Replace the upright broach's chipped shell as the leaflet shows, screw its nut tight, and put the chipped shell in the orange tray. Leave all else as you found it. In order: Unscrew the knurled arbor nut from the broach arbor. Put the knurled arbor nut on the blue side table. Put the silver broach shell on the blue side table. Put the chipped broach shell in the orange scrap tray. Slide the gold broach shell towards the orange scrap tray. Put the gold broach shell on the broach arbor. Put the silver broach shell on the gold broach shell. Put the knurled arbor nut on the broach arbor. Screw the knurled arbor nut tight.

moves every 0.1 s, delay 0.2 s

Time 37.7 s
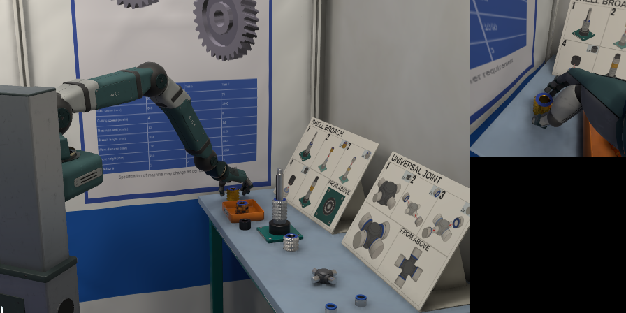C515 R499675792491585552595492529058t515510625i521583626m504583625e442566711

R499499502489488491500
R499499502489487492500
R499499502489487492500
R498499502490487492500
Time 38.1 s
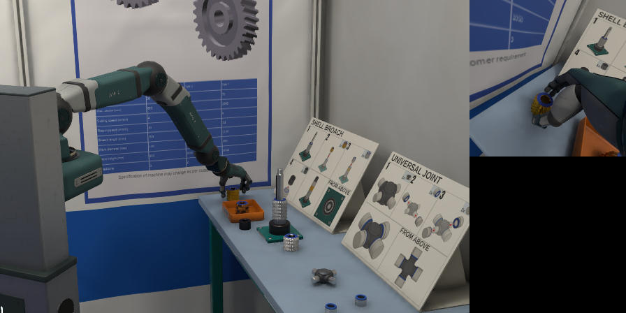C515 R499675792495593535586486549058t515510625i521583626m504583625e441565712

R498499502490487491500
R499499502490487491500
R499500502491487491500
R498500502492487491500
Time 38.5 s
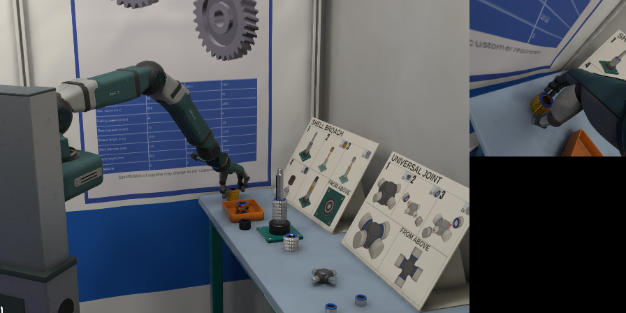C515 R499675793502598519573485567058t515510625i521583626m504583625e440565712

R498500501492487490500
R498500501493486489500
R498500501493486489500
R498500500494487489500
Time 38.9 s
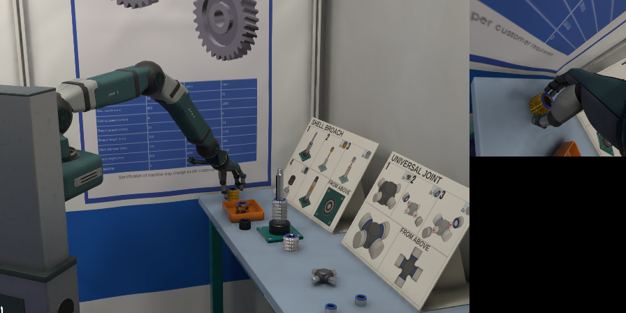C515 R499675793514599508555485582058t515510625i521583626m504583625e440565713

R498501500495487488500
R498501500495487488500
R497501500494487488500
R498501500494487488500
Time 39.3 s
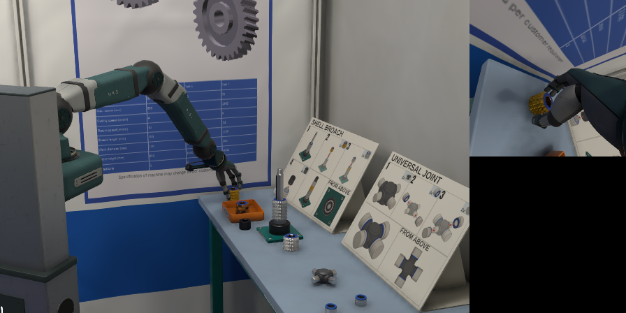C515 R498675793531595504534485593058t515510625i521583626m504583625e439565714

R498501500495488487500
R498501500495488487500
R498501500494488487500
R498502499494488487500
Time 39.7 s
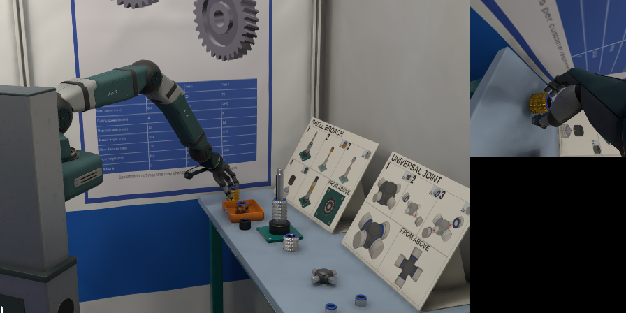C515 R498675793548588504513489599058t515510625i521583626m504583625e438565715

R498502499495489487500
R498501500496491489500
R499501500496493491500
R500500499497496495500
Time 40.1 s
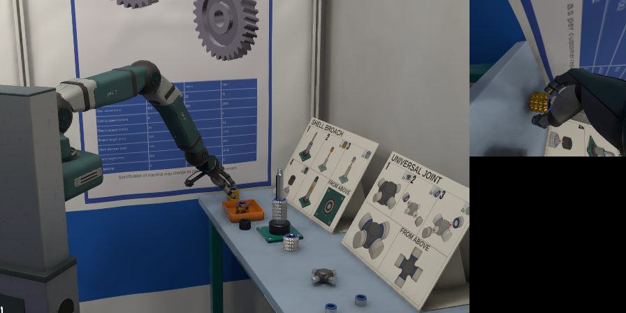C515 R498675793563577506494497600058t515510625i521583626m504583625e437565715

hold
R500500500500500500500
hold
Rt500505500i500495500m501495500
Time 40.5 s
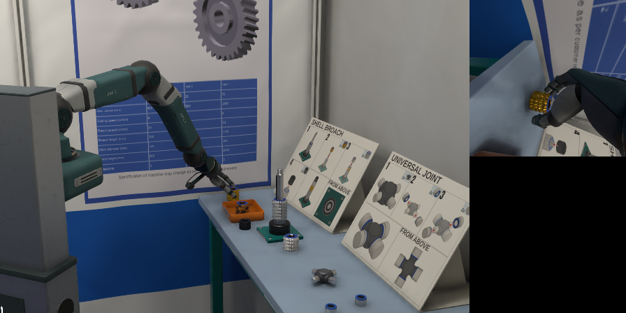C515 R498675793568573507489500599058t515510625i521583626m504583625e436565716

R502500503
R504499505t500502500i500499500m500499500
Rt500506499i500497499m500499499
Rt500510500i500489500m500489500
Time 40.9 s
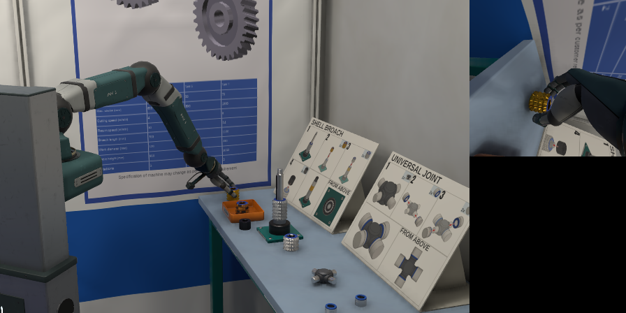C515 R498675794568573508489500599050t515514625i521579626m504579625e436566716

R500500500t500511500i500488500
Rt500499500i500497500m500496500
Rt500502499i500501499m500505499
Rt501507498i500499499m500505499
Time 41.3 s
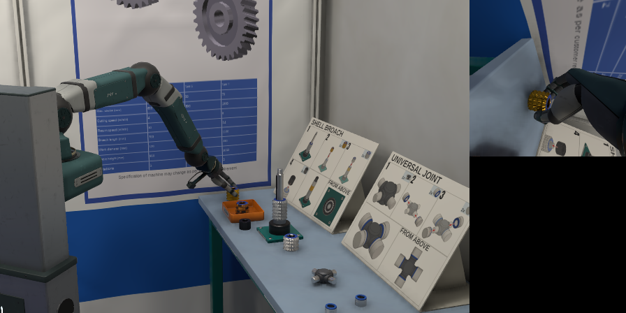C515 R499675794568573508489500599039t515518625i521573626m504571626e436566716

Rm500502500
R500500500500501501500t501508499i500495499m500498500
R501500501500504506500i499494499
R502499501499508512500
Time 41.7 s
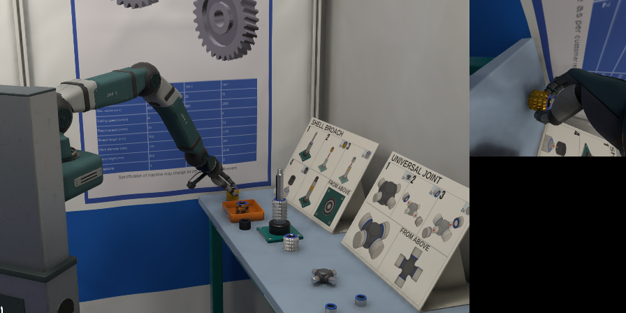C515 R499675794567574507489500599040t515520624i521575625m504575625e436566716

R502499501499510514500m500499500
R502498501500510514500
R502498501500510513500
R502499501501510511500
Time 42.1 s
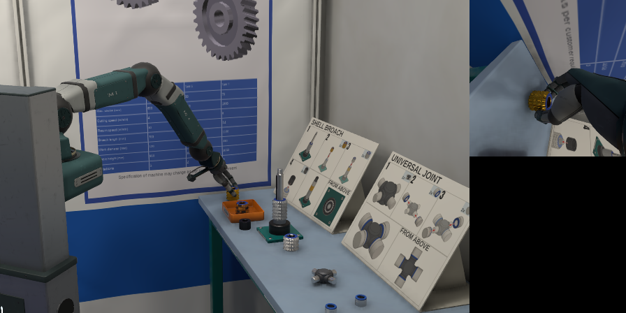C515 R499675794554584500501500600039t515520624i521575625m504573625e437566715

R502499501502510510500
R502499501502510510500
R502498501502510510500
R501498500502510509500
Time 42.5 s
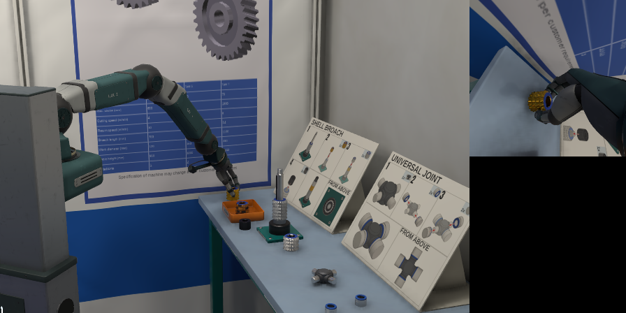C515 R499675794539592494516500599038t515520624i521575625m504573625e438568715

R501499500502510508500
R502499500503510508500i500493499m500499500
R502499500503510507500
R501499500503510507500
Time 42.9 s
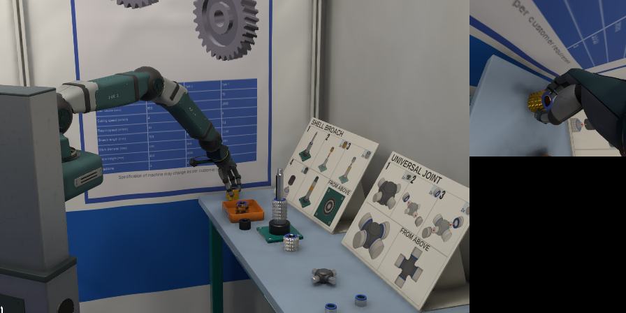C515 R499675794524597492532500595038t515520624i521575625m504573625e438569715

R501499500503510507500
R501499500503510507500
R501499500504510506500
R501499500504510506500
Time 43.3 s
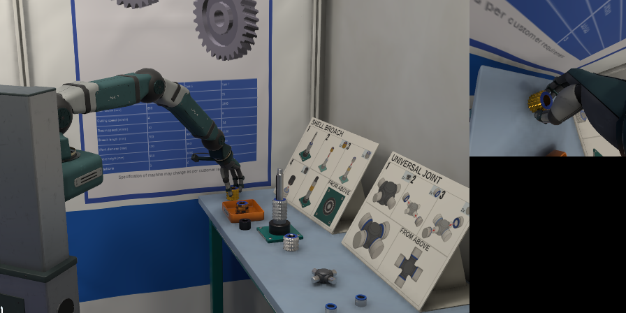C515 R500675794512599493546500589038t515520624i521575625m504572625e439570714

R501499499504510506500
R502499499504510506500
R501499499504510506500
R501499499505510505500
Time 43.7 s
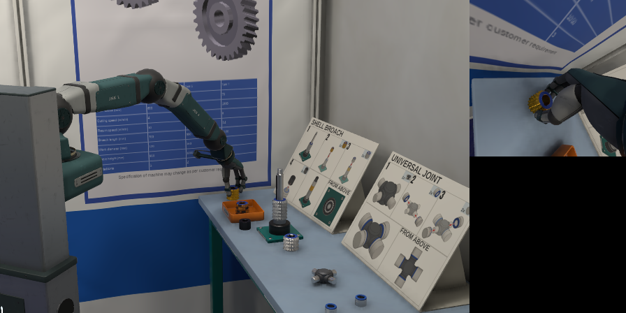C515 R500675794502600498559500581038t515520624i521575625m504572625e440571714

R501499499505510505500
R501499499505510505500
R501499499505510505500
R501499499506510505500
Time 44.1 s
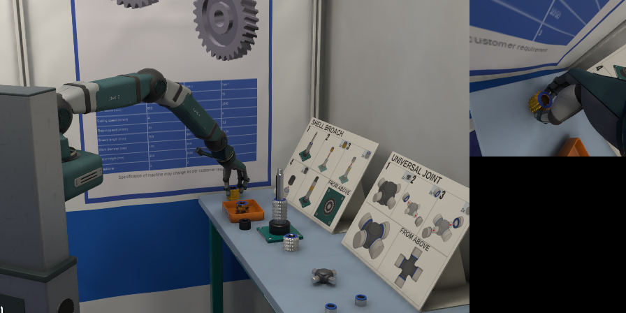C515 R500675794494600506571500571038t515520624i521575625m504572625e440570713

R501500499506510504500
R501500498506510504500
R500500498506510505500
R500500499506509504500
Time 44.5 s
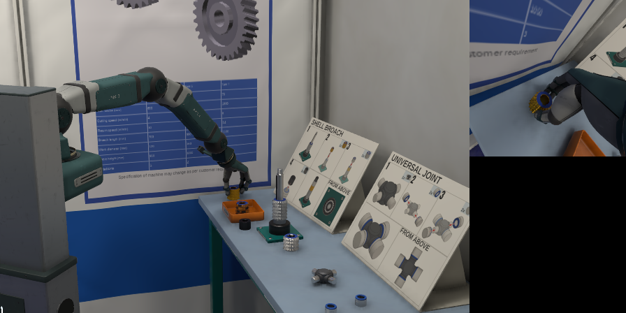C515 R500675794489598516581500559038t515520624i521575625m504572625e441569713

R500499499504505502500
hold
hold
R500487500500500500500t500509499i500492499
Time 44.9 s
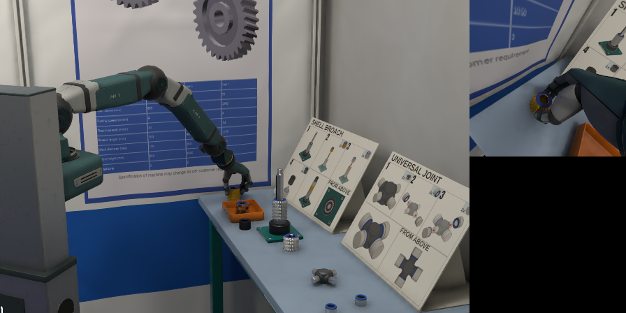C515 R500675794486596524587500550038t515520624i521574625m504572625e441568712

R501472499t501516497i500488498m500497499
R503461493500501500500t502520496i500485497m500496499
R506457484500503500500m500496499
R511459472500504500500t503521495i499483496m500495499
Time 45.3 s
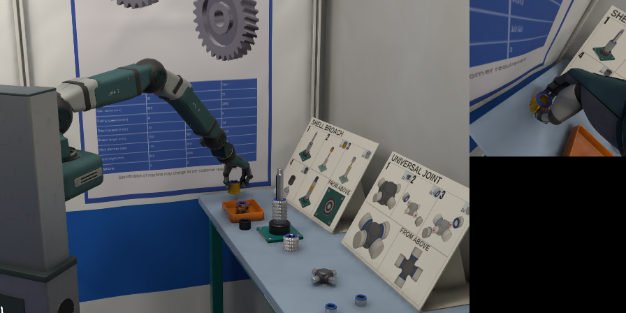C515 R500667794486596524587500550037t514521624i522574625m504572624e441563712

R515464462500506500500
R517470457500507501500
R519473455499507501500
R519474454499507500500
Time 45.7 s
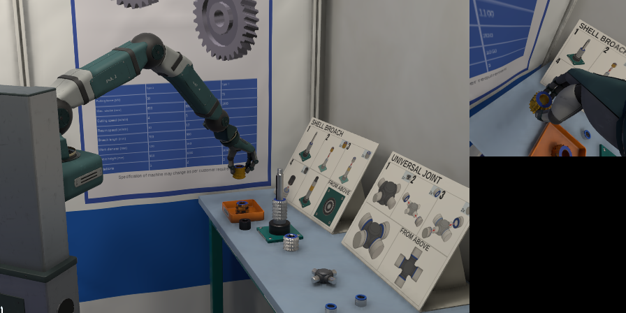C515 R506651780488596526590499543035t514522624i522574625m504570624e441545705

R520475452500508500500
R520476452500508500500
R520476452499508501500
R520476452499508501500
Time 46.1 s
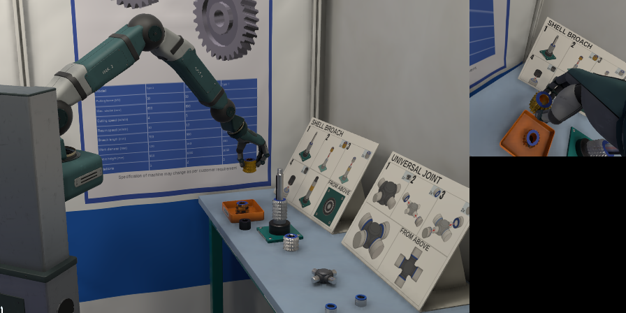C515 R514640760491596527595499532035t514522624i522574625m504570624e442532694

R520476452500509500500
R520476452500509500500
R520476452499509500500t504521495
R519477452499508500500
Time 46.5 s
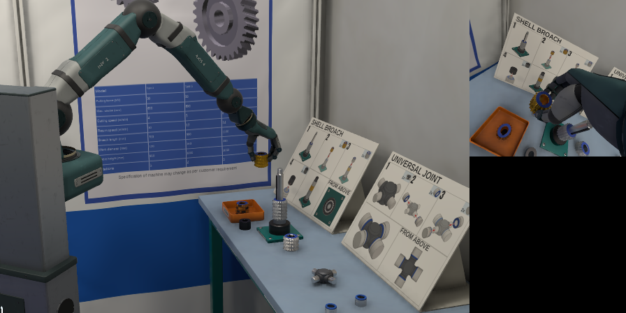C515 R522629740495596528598500519035t514522624i522574625m504570624e442522682

R519477454500508500500
R517482459500508500500
R514489467500506500500
R509501478499504500500
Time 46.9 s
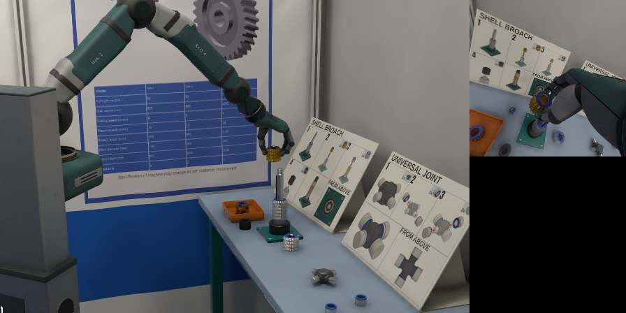C515 R530619720498596528600500507035t515522624i522574625m504570624e440515672

R505509489
R502508495500501500500
hold
hold
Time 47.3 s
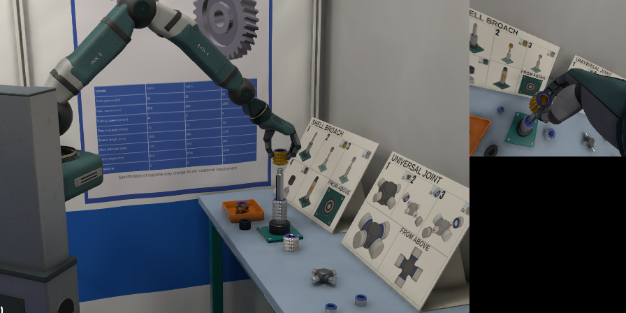C515 R534621712500596528600500502035t515521624i522574625m504570624e441515668

hold
R498505497
R497510495
R498513496
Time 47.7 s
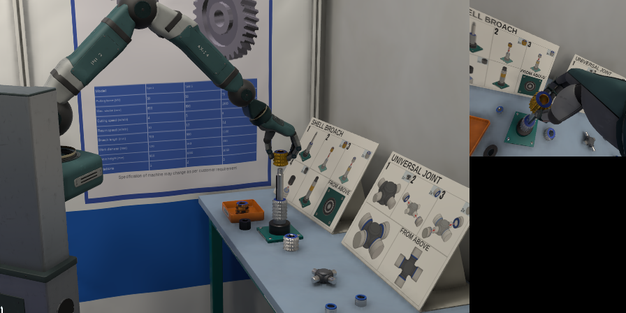C515 R534621712500596528600500501035t515522624i522574625m504570624e442515668

R500514499500500500500
R500518500
R500521500
R500523500
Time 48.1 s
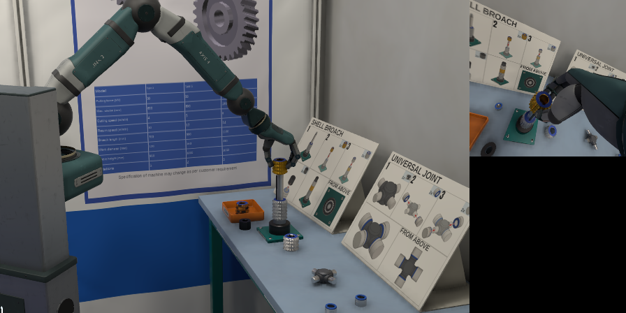C515 R533628710500596528600500501035t515521624i522574625m504570624e444517669

R499524501
R499525501
R499524500
R499521500
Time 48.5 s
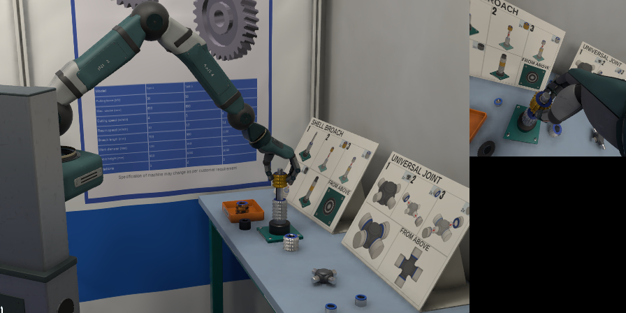C515 R533638710500596528600500501035t515522624i522574625m504570624e448523670

R499517500
R499509500
hold
hold
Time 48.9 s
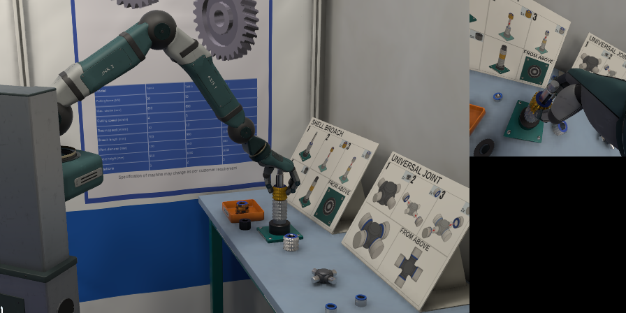C515 R533647710500596528600500501035t515522624i522574625m504570624e453529672

hold
R499501500t502510498i499491499m500498500
R499501501501500499500t499500500i500499500m500499500
Rt500498500i500502500m500502500
R500498500500500500500t500496500i500504500m500504500
R500489500t500489500i500510500m500511500
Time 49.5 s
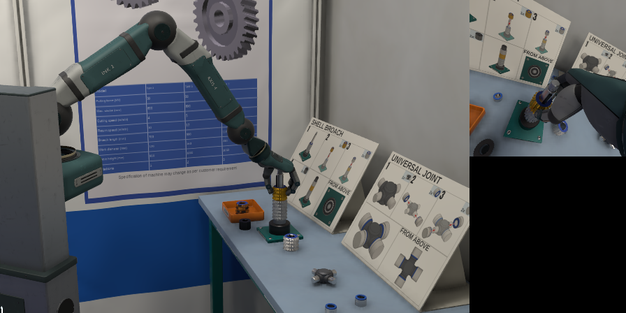C515 R533647710500596528600499501037t515521624i522575626m504571625e453529672

R500478500500500501500i500510500m500512500
R500472500t500493500i499503500m500508501
R500469500t500498500
R500468501
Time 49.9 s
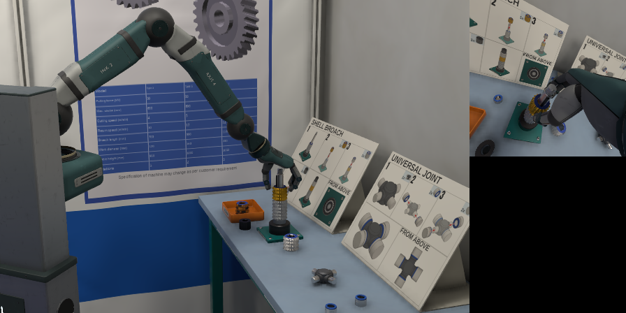C515 R533642710500596528600500501055t515512624i522585626m504581625e451526671

R500470500
R500476497499499500500
R501485494497498500500
R503502489496497499500
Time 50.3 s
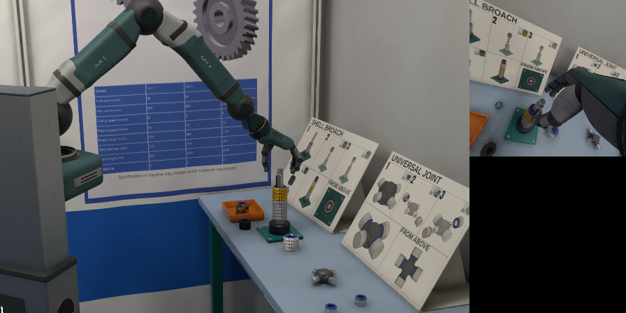C515 R533629710500596528600500501058t515510624i521584626m504584626e445518669

R504519484495496499500
R505532480493495499500
R506539476491493499500
R506542474490493499500
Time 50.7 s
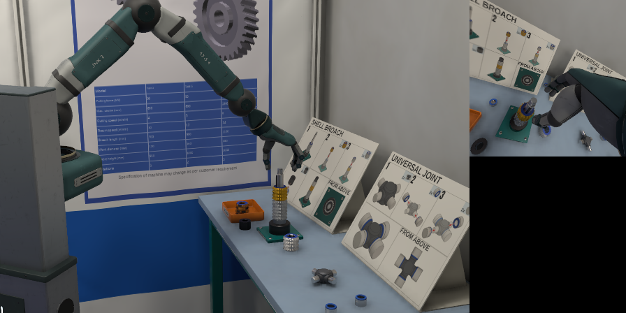C515 R534629705500597522600499505058t515510624i521584626m504584626e445518667

R506542474491493498500
R506539474491493498500
R505536476492494499500
R504529481494495499500
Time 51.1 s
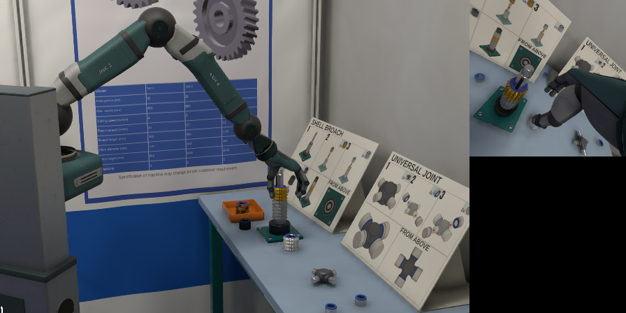C515 R537647694500600509599499516058t515510624i521584626m504584626e454528666

R502520487496496500500
R501510492498498500500
hold
hold
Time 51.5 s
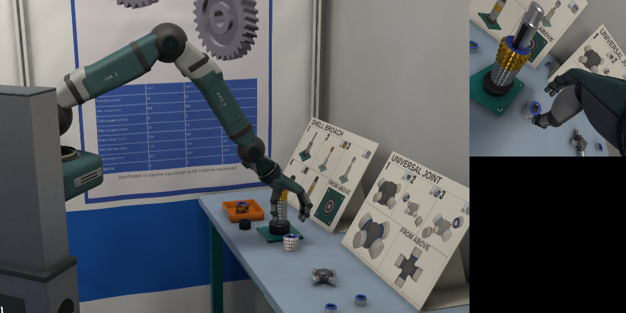C515 R538660686500600499597500524058t515510624i521584626m504584626e460536664

R500499500500500500500
hold
R500500500
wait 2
R502509500
R504519501
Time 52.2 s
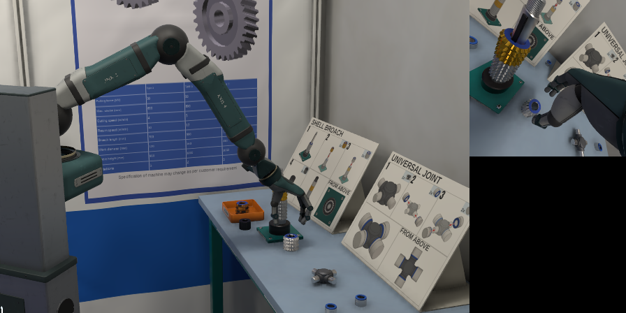C515 R538661685500600498597500524058t515510624i521584626m504584626e460537664

R504525501
R502526500t500505500i500496500m500495500
R501521500
R500515500i500496500
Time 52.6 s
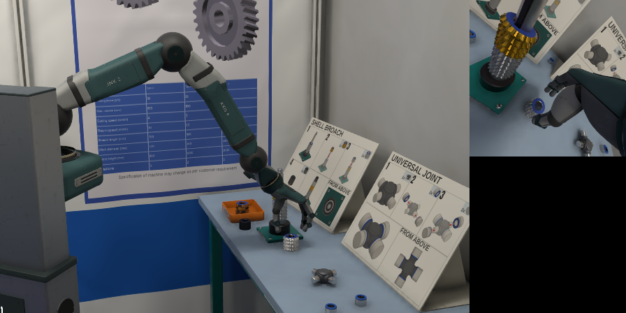C515 R540668685500600498597501524058t515510624i521584626m504584626e463543664

R500508500t500505499i500497499m500498499
Rt500499500i500499500
Rt500499500
Rt500505500i500494500m500494500
